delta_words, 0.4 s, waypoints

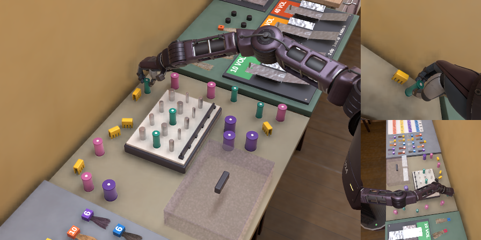R -116 1002 1201, -14 98 10, -80 -17 58, 16, tips 13 24 104, 20 52 105, 5 53 106, -8 34 55, -18 33 49. Base. Camera 1049, 0 70 71, 100 1 0

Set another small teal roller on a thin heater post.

R right 15 up 45 near 12 close 15t501512497i499496499m500493498r500500496l501500497 B500500500
